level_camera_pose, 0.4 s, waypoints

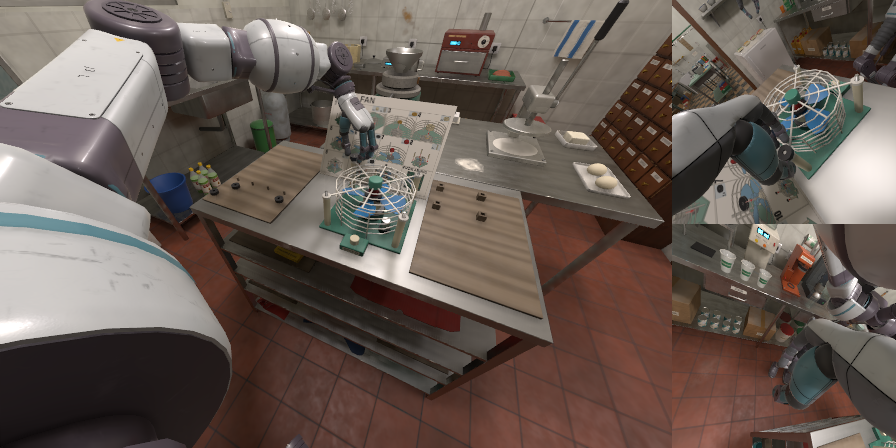R 638 211 -64, 0 100 0, -76 0 -64, 36, tips 21 30 153, 30 86 155, 6 86 155. L 61 351 681, -1 100 1, -72 -1 69, 35, tips 22 -30 153, 30 -86 154, 6 -85 154. Base. Head 45 45. Camera 495, 0 70 71, 100 0 0
R659553234500600500424500436036t500500500i500500500m500500500 L515588420499600501428499569035t500500500i500500500m500500500 B500500500 E500500

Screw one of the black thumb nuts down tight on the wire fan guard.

Rt499500500 L515588420500600500400500506035t500499500i500501500m500499500 E499500
